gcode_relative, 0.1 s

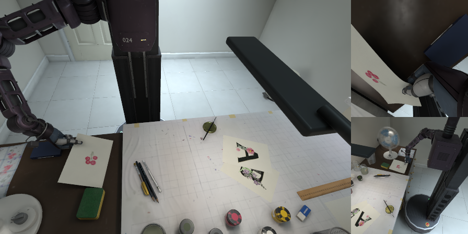R 363 -271 16, -3 93 -37, -6 -37 -93, 0, tips 12 32 106, 20 41 105, 5 42 106, -8 34 53, -18 34 48. Camera 816 5 650, -65 18 -74, 19 98 8

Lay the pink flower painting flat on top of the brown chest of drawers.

G91 G1 X-0.2 Y0.3 Z-2.0 A-0.8 B1.1 C-0.5 S0.6
